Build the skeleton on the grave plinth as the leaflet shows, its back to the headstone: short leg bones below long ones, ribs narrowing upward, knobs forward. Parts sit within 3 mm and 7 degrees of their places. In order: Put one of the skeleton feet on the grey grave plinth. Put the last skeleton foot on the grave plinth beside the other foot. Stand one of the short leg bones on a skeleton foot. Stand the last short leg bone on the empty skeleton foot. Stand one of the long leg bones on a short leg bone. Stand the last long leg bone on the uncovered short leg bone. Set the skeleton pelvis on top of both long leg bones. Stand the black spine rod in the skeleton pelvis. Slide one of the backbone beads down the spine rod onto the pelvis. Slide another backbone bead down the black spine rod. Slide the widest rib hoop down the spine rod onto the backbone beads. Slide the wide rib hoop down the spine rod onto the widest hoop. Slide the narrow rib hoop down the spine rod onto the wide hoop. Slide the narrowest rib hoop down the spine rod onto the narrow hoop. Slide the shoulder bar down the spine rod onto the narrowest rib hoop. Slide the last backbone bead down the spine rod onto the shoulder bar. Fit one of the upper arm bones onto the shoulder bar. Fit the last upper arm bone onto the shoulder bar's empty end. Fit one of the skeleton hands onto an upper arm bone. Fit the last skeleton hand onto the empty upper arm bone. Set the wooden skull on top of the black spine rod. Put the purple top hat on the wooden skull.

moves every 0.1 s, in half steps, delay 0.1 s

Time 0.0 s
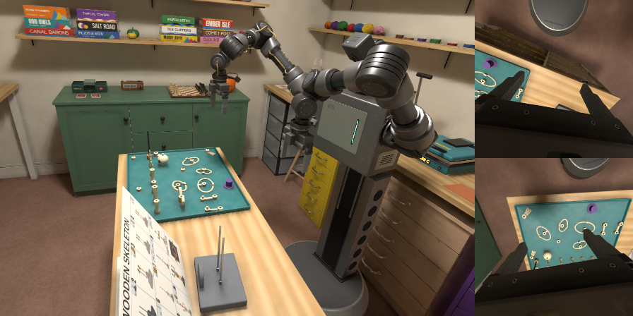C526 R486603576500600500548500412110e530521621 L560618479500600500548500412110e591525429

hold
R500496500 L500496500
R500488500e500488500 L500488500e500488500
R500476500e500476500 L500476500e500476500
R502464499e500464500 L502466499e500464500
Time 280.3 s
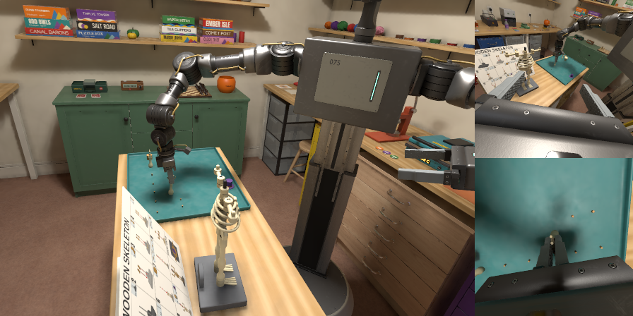C526 R444664508511599503532500405007e455553547 L594564386420528554556500583110e704539392

R500508500
R500500500
hold
hold
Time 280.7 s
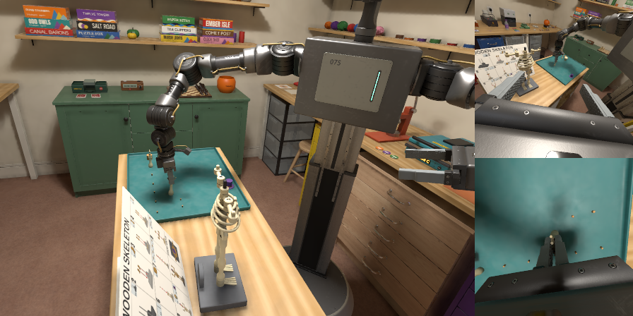C526 R444664507511599503532500405007e455554546 L594564386420527554556500583110e704539392

hold
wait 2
R500500500500500500510
R501500502500500500508
hold
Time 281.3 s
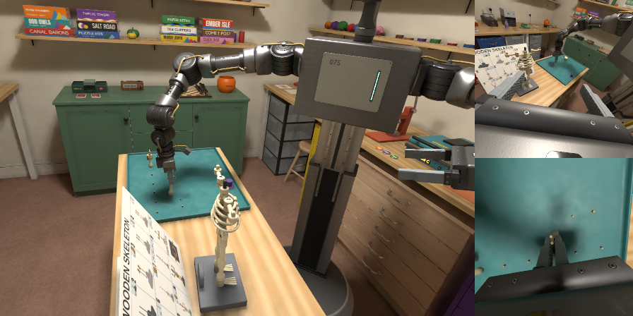C526 R444664507511599503532500405011e455554546 L594564386420528554556500583110e704539392

hold
R500498500500500500506
R500480500
R500456500
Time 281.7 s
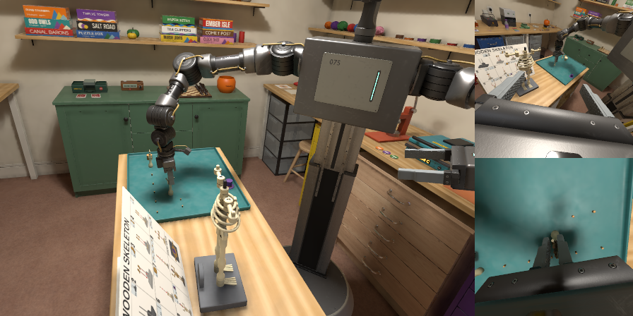C526 R444664508511599503532500405015e455554547 L594564386420528554556500583110e704539392

R500436500500494500500
R501426502500484500500
R502444499500472500500
R500474500502464499500
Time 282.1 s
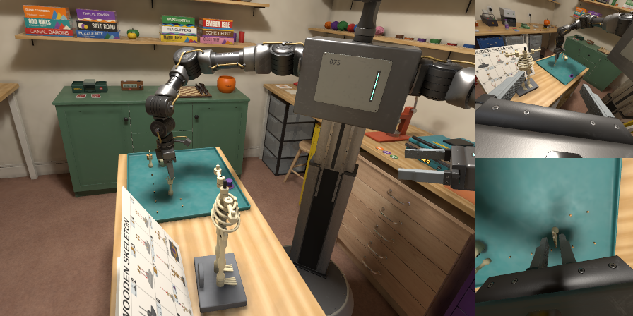C526 R444653508511599504536500407022e455548551 L594564386420528554556500583110e704539392

R500494500502460499500
R498500501502460499500
R501500502502460499500
R501498502502460499500
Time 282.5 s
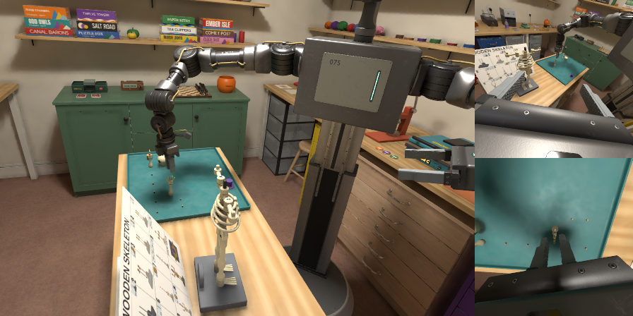C526 R444649508509599507560500420022e455547551 L594564386420528554556500583110e704539392

R501496502500458500500
R498498501500458500500
R498498501502460499500
R500500500502460499500
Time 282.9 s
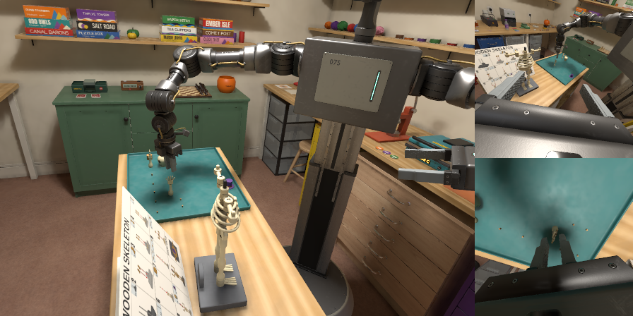C526 R444649508507599510581500441022e455547550 L594564386420528554556500583110e704539392

R499498503500460500500e498492495
R499498503500460500500
R500496500500460500500
R500498500502460499500
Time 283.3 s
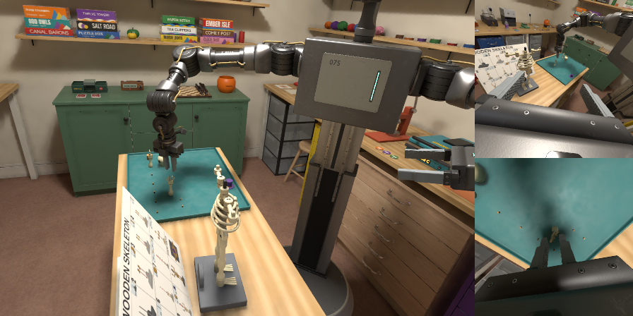C526 R444648508504599512594500467022e454546548 L594564386420528554556500583110e704539392

R498498501502460499500
R498498501500460500500
R500498500500460500500
R500498500500460500500
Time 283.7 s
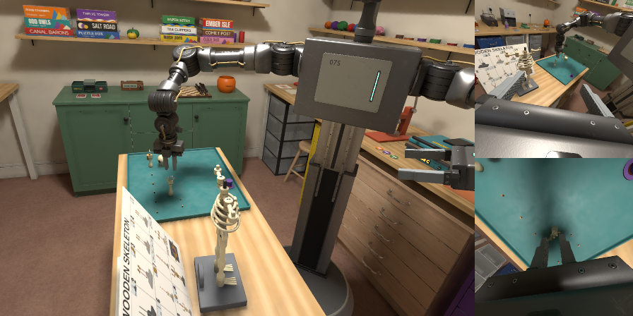C526 R443648508501599514600500495022e454546548 L594564386420528554556500583110e704539392

R498498501501460502500
R498498501503460501500
R498498501502460499500
R500498500500460500500
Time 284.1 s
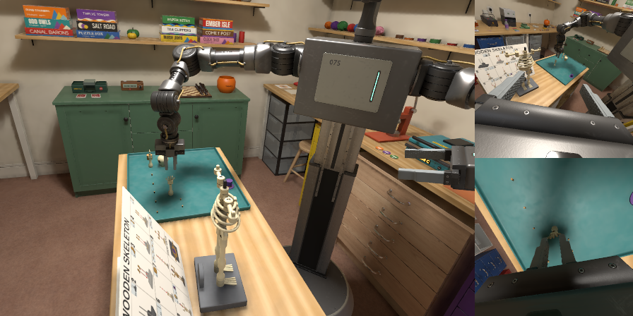C526 R443648508496599514597500524022e454545548 L594564386420528554556500583110e704539392

R500498500500460500500
R500498500500460500500
R497498499500460500500
R497498499501460502500
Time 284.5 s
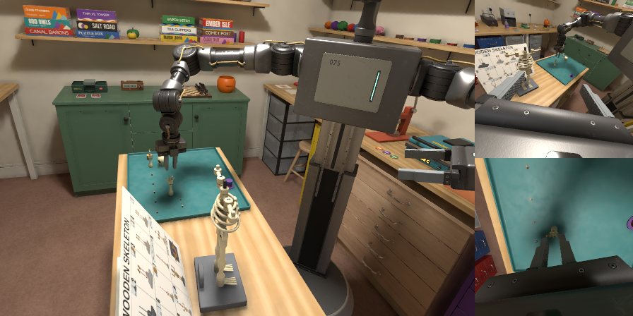C526 R443647508493599513586500551022e454545550 L594564386420528554556500583110e704539392

R500498500501460502500
R500498500500460500500
R500498500500460500500e501492506
R499498498500460500500
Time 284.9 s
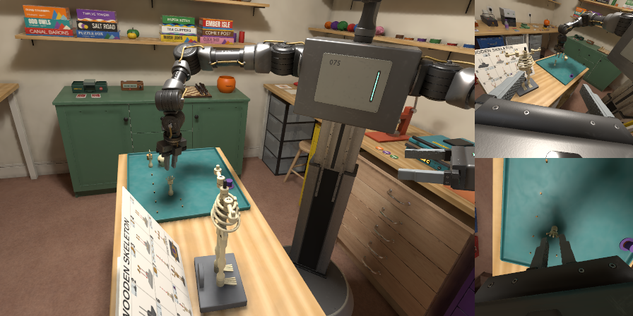C526 R443647508489599510567500574022e455545551 L594564386420528554556500583110e704539392

R499498498501460502500
R499498498501460502500
R500498500500460500500
R500498500500460500500
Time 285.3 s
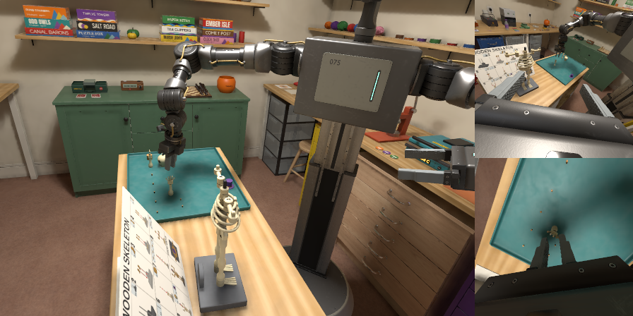C526 R443647508486599507543500590022e455543553 L594564386420528554556500583110e704539392

R499498498500460500500
R499498498500460500500
R499498498498460501500
R501498497499460503500
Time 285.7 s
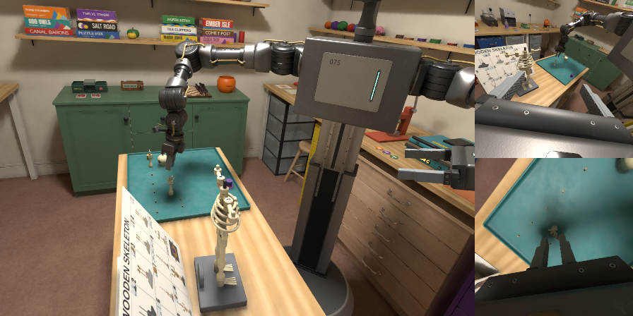C526 R442646508484599503515500599022e455543556 L594564386420528554556500583110e704539392

R502500499501460502500
R500500500500460500500
R500508500500464500500
R499516498498468501500
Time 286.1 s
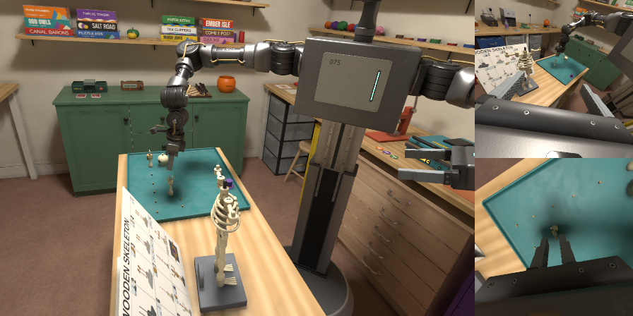C526 R443646507483599498486500599022e456543559 L594564386420528554556500583110e704539392

R500522500500478500500
R500524500500488500500
R502520499500494500500
R502512499
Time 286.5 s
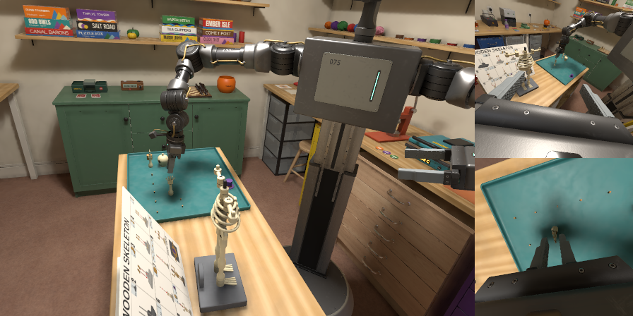C526 R442650507484599495470500595022e456544559 L594564386420528554556500583110e704539392

hold
hold
R500500500
hold
hold
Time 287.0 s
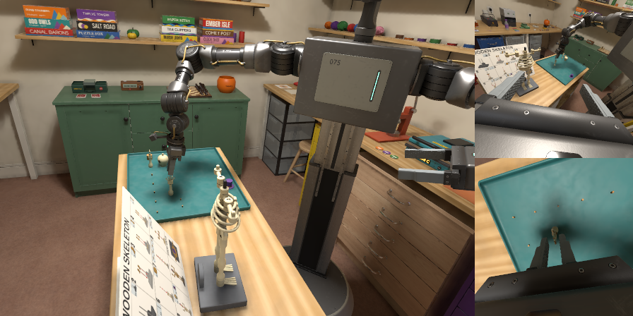C526 R443652507484599495469500595022e456544559 L594564386420528554556500583110e704539392

R500518500
R500536500
R500548500e496514476
R500548500498500501500
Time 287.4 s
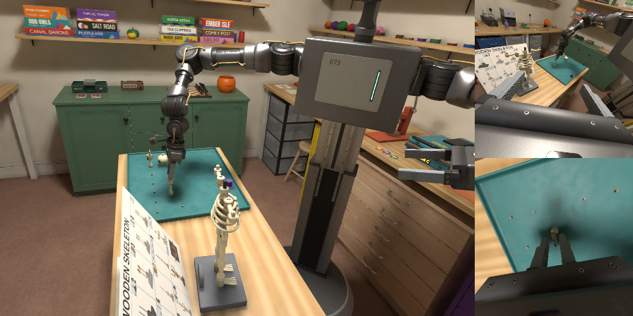C526 R443657507484599495469500595022e456546557 L594564386420528554556500583110e704539392

R499538498
R501526502
hold
hold
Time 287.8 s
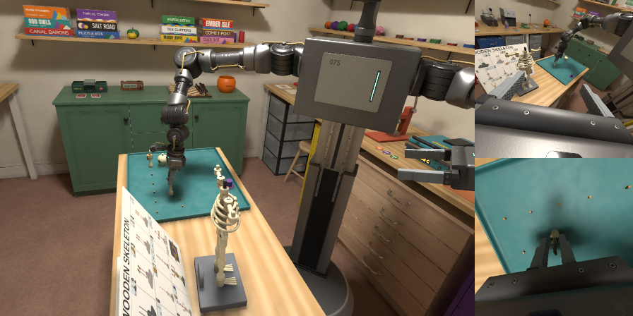C526 R443664507484598494469500595022e456549553 L594564386420528554556500583110e704539392

R500500500
R500500500500500500478
hold
hold
hold
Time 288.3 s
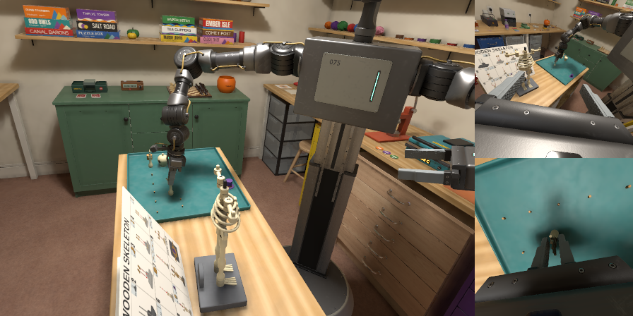C526 R443664507484598494469500595012e456549553 L594564386420528554556500583110e704539392

R500500500
hold
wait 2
R500474500
R501452497
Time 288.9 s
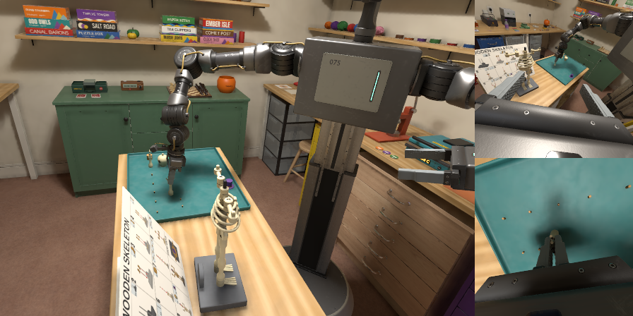C526 R443664507484598494469500595007e456549553 L594564386420528554556500583110e704539392

R501450487
R503464468501500497500
R503478439502500495500
R503490420504500494500
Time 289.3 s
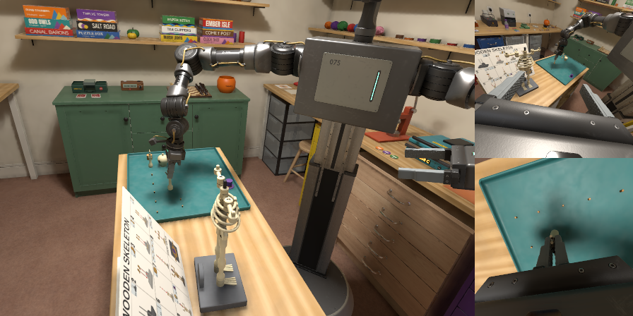C526 R443655503485599494469501595007e455546555 L594564387420528554556500583110e704539392

R503502415504500494500
R504514432504500494500
R504520461e499510450
R502520484
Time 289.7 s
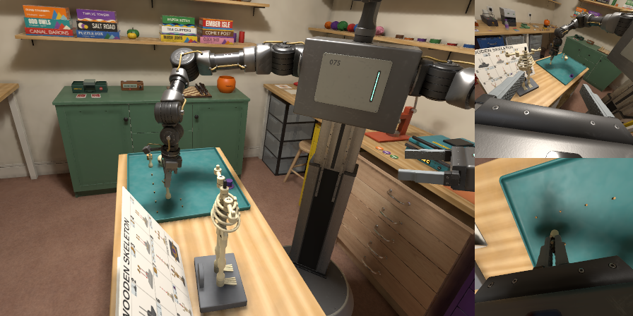C526 R444656487489599497469500595007e454549540 L594564386420528554556499583110e704539392

R499514498
R500508500
R500504500
hold
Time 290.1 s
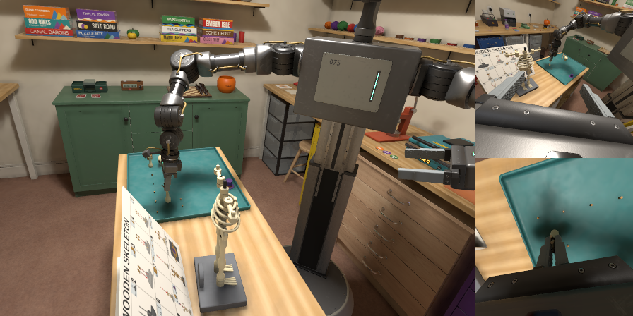C526 R444659486489599496469500595007e454550536 L594564386420528554556500583110e704539392

hold
hold
hold
R500510500
R502520499
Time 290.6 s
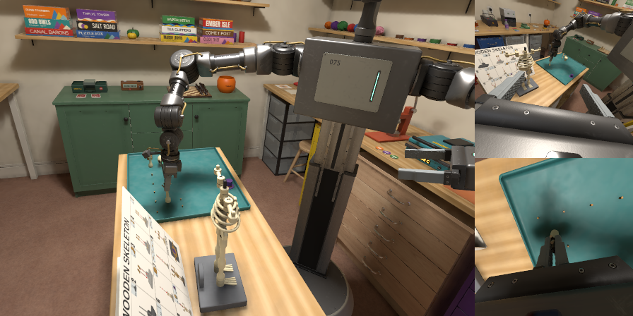C526 R444659486489599496469500595007e454550536 L594564386420528554556500583110e704539392

R503522501
R500514500
hold
R501502502
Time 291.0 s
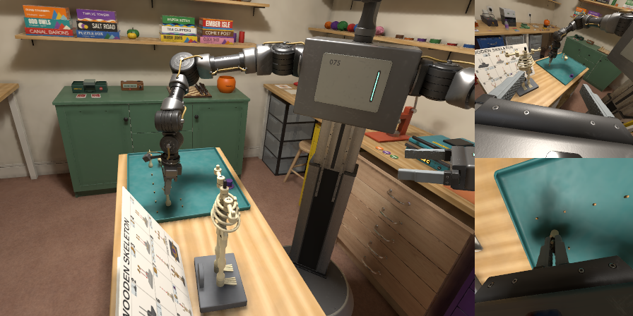C526 R444663486489599496469500595007e455552535 L594564386420528554556500583110e704539392

hold
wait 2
R500502500
R500504500
R500506500
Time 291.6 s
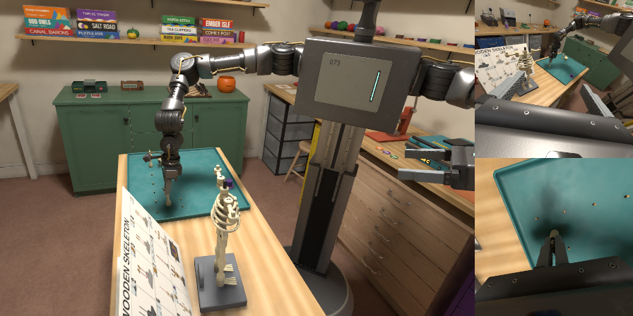C526 R444663486489599496469500595007e455552535 L594564386420528554556500583110e704539392

R500508500
R500508500
R499508498
R500500500
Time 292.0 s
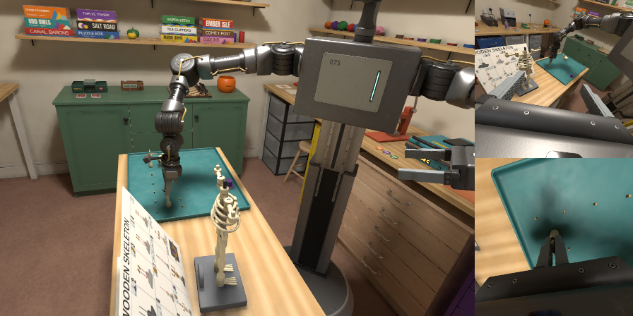C526 R444664486489599496469500595007e455553534 L594564386420528554556500583110e704539392

hold
hold
hold
hold
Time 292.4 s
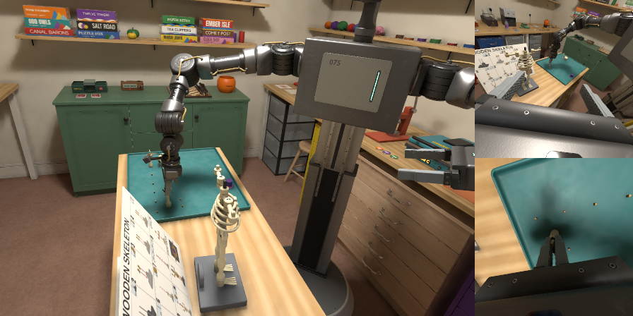C526 R444664486489599496469500595007e455553534 L594564386420528554556500583110e704539392

hold
R499500498500500500510
R499500498500500500508
hold
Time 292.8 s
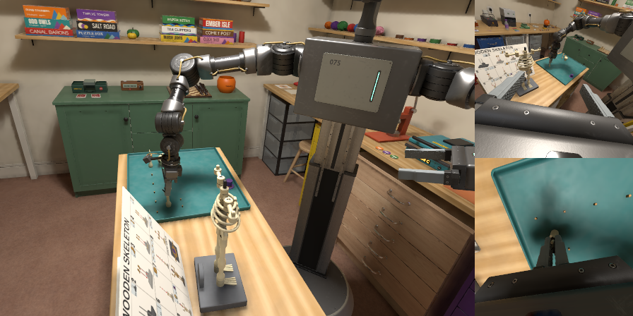C526 R444664486489599496469500595007e455553534 L594564386420528554556500583110e704539392

hold
R501492502500500500507
R501474502
R500452500
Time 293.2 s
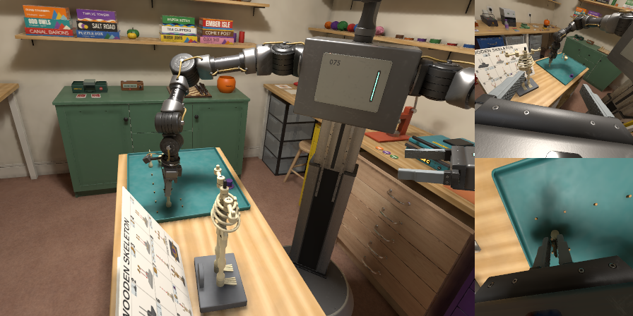C526 R444664486489599496469500595015e455553534 L594564386420528554556500583110e704539392

R500430500
R503432501497502503500
R505456502497502508500
R505486502498500510500
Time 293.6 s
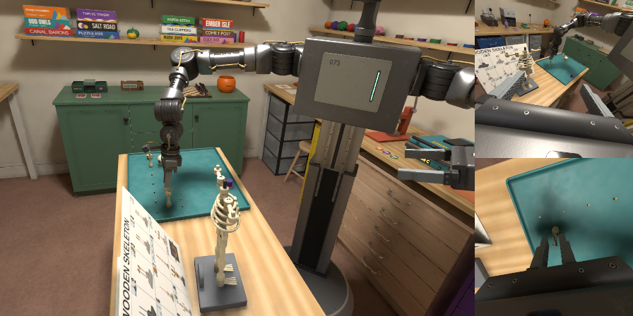C526 R444652486488599495469501595022e454547539 L594564386420527554556500583110e704539392

R503508501
R501516502
R500512500
R500506500
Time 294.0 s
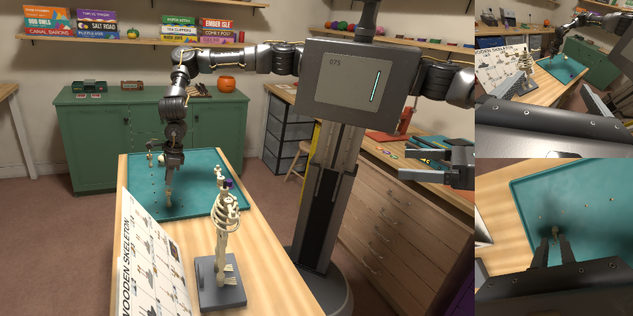C526 R445651487484599495469500595022e454547540 L594564386420528554556500583110e704539392

hold
hold
hold
hold
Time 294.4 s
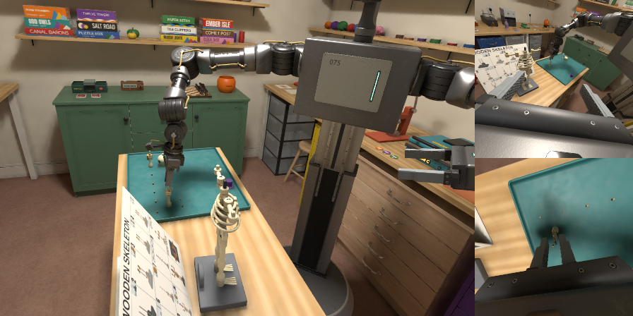C526 R445652487484599495469500595022e454547540 L594564386420528554556500583110e704539392

R500518500
R503536501498498501500
R503548501
R501550502
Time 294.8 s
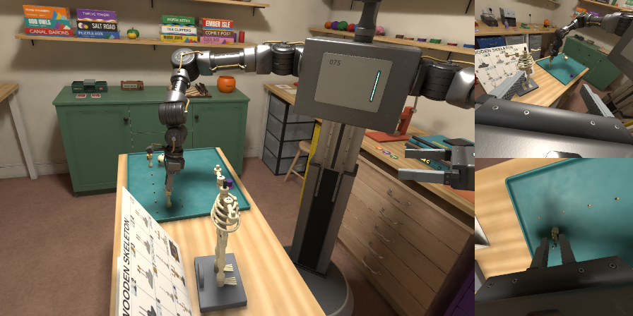C526 R445657487484598494468501595022e454549539 L594564386420528554556500583110e704539392

R500540500
R500524500
R500510500
hold
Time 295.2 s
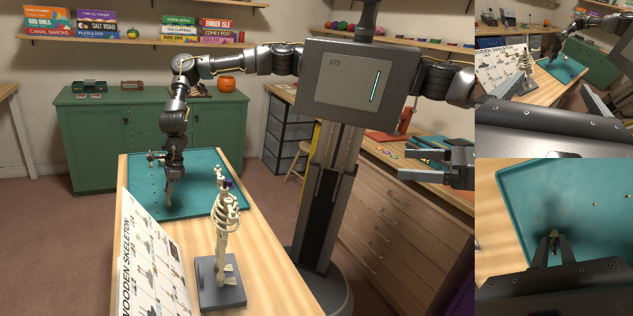C526 R445664487484598494468501595022e455553537 L594564386420528554556500583110e704539392

hold
R500500500500500500478
hold
hold
hold
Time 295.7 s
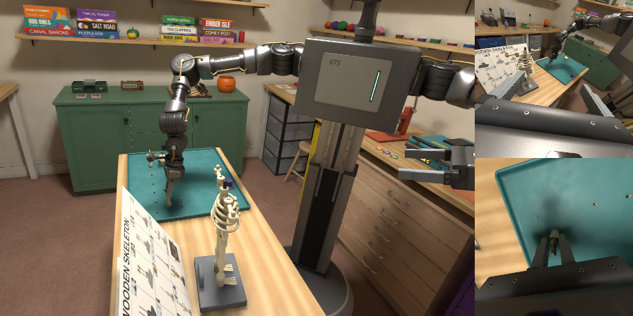C526 R445664487484598494468501595013e455554537 L594564386420528554556500583110e704539392

hold
hold
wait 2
R500474500
R500452500
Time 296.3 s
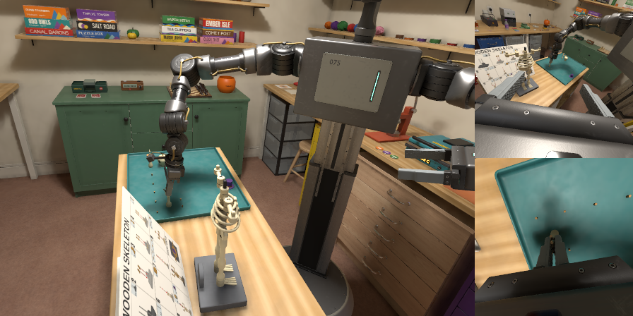C526 R445664487484598494468501595007e455554537 L594564386420528554556500583110e704539392

R499446498501500497500e495468509
R497462499504500494500
R494488496503500492500
R494512496503500492500
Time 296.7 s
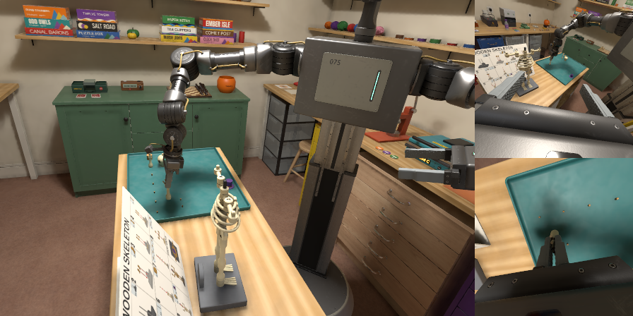C526 R444655487486599495468501595007e454548539 L594564386420528554556500583110e704539392

R497520497502500495500
R497518499
R501512502
R503506501
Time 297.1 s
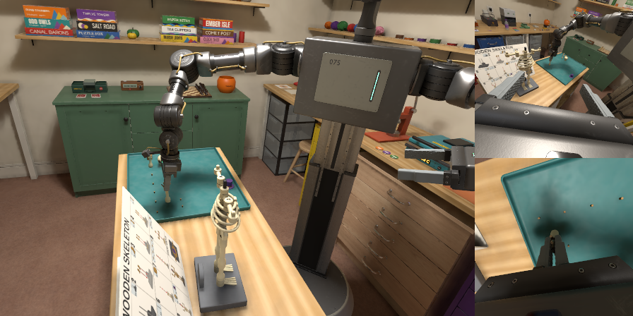C526 R443658486489599496468500595007e454550536 L594564386420528554556499583110e704539392

hold
hold
hold
hold
R501510502
